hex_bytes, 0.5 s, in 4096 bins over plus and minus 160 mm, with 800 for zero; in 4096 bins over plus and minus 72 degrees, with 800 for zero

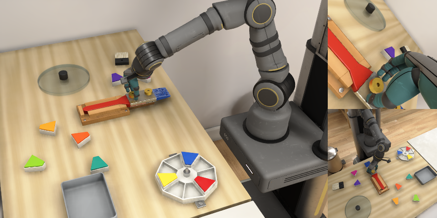R -96 792 1062, 0 100 -1, -46 1 89, 37, tips 13 15 104, 18 64 105, 3 64 106. Base. Camera 843, 0 63 78, 100 0 0

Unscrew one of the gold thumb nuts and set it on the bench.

80B8038037FE800CBAD1280288F8007FB7877FA800796800800800800
